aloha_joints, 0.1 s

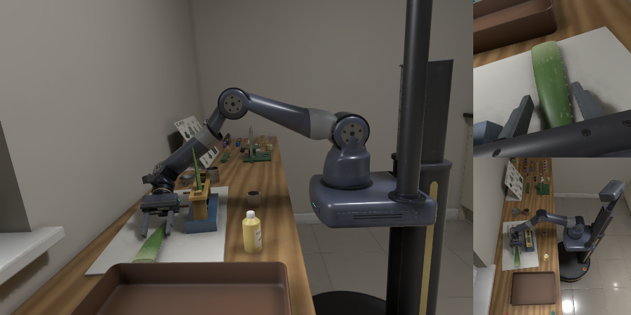R joints -1 77 49 60 75 58, 646 201 849, -9 83 -55, 99 11 0, 59. Torso joints 522. Base. Camera 311 913 1233, 11 -97 -24, -99 -10 -8
[-0.024, 1.338, 0.847, 1.041, 1.309, 1.005, 0.53, 0.522, 0.000, 0.000, 0.000]

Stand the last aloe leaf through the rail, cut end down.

[-0.024, 1.347, 0.845, 1.043, 1.305, 0.999, 0.53, 0.522, 0.000, 0.000, 0.000]
